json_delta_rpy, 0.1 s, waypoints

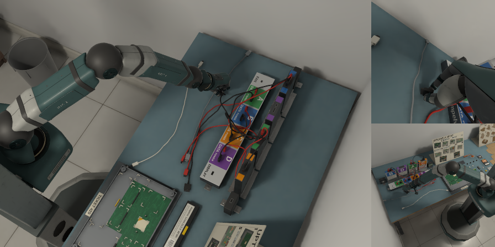R 620 -382 28, -3 -8 -100, 87 -49 1, 0, tips 16 37 124, 16 55 126, 7 45 63. Base. Camera -116 -764 1431, 35 28 -89, 49 -87 -7

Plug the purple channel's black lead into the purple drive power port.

{"arm": {"position": {"x": -0.2, "y": -5.6, "z": 2.5}, "rotation": {"roll": -4.9, "pitch": 2.9, "yaw": 7.3}, "thumb": {"thumb_x": 2.1, "thumb_y": 12.6, "thumb_z": -4.2}, "index": {"index_x": 2.0, "index_y": -13.0, "index_z": -5.1}, "middle": {"middle_x": -0.1, "middle_y": -0.1, "middle_z": -0.5}}, "base": {"forward": 1.0, "left": 0.0, "turn_left": 0.0}}
